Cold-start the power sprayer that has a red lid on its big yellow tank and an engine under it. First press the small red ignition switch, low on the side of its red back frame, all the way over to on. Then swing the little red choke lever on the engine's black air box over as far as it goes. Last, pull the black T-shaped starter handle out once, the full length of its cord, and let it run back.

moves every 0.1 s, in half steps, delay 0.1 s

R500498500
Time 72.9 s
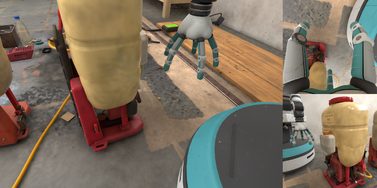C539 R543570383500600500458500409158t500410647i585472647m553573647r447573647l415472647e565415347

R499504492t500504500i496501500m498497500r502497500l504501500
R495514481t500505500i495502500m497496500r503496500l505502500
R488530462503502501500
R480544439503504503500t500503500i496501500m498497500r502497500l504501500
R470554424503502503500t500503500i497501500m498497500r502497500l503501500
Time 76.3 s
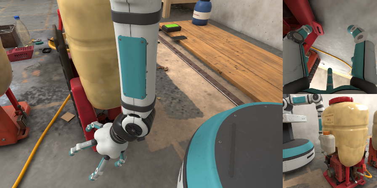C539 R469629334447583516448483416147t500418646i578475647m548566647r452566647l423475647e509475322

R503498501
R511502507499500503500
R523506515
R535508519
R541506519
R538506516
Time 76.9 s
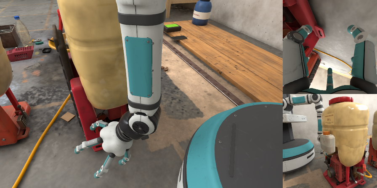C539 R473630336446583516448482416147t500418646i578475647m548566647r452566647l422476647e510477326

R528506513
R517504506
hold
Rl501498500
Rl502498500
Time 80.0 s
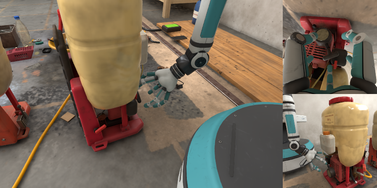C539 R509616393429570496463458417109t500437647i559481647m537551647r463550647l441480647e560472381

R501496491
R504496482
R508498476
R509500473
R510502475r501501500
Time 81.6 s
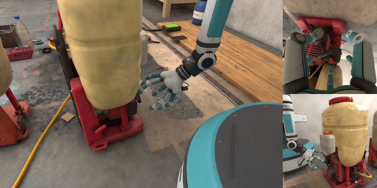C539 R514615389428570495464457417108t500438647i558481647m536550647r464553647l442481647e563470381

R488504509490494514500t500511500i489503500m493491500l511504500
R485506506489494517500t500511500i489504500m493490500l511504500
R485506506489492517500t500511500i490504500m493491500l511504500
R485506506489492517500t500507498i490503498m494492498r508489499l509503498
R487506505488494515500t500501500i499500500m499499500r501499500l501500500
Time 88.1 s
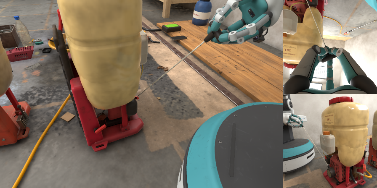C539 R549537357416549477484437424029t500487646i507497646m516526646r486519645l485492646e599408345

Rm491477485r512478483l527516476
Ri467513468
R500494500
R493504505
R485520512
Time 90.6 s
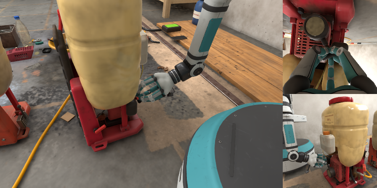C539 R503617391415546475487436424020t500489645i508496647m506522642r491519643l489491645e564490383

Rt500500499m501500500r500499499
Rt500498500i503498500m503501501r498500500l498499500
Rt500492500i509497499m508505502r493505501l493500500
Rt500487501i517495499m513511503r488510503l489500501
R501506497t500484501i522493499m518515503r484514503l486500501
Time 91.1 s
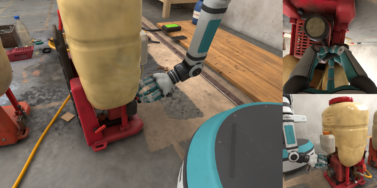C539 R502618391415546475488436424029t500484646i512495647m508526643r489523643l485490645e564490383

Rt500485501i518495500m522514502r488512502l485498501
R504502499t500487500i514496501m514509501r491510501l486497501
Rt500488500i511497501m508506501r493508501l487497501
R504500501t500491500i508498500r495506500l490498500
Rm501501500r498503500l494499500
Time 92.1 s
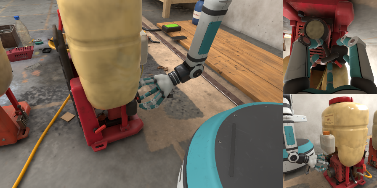C539 R503619391415547475487436424081t500457647i541487646m531543647r470541647l460487646e565491383

R524484508m498497500r502497500
R533480509
R539476507m498497500r502497500
R545470507m498497500
R551460507m498497500
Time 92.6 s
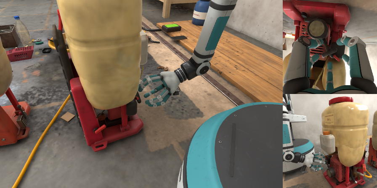C539 R509616392415547475487436424076t500457647i541487647m528539647r473538647l460487646e570487385

R562452507m498497500
R564450506r501499500
R559454504
R546464502
R530476502
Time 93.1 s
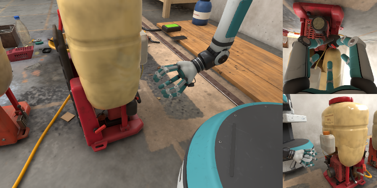C539 R526604394415547476487436424071t500457647i541487647m526536647r474535647l460487646e582475387

R515486501
hold
hold
R500498500
hold
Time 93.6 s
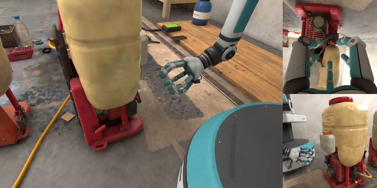C539 R530601395415547475487436424071t500457647i541487647m526536647r475535647l460487646e586472387

hold
hold
hold
hold
hold
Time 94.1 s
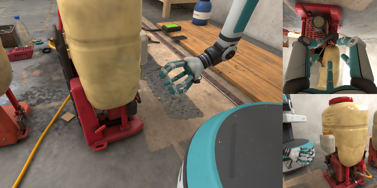C539 R530601395415547475487436424071t500457647i541487647m526536647r475535647l460487646e586472387

done
